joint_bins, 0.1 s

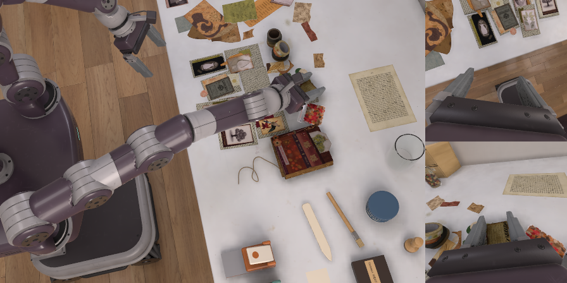R joints -16 84 -13 38 33 11 145, 811 44 18, 83 33 -45, 37 -93 -1, 46. L joints 15 -1 11 126 37 32 107, 404 205 72, 36 -24 -90, -49 -87 4, 94. Torso joints 460. Camera 505 -533 1142, 1 39 -92, 98 -21 -8

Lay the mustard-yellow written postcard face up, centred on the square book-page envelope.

128 127 128 130 129 127 128 122 128 128 128 128 128 128 128 255 128
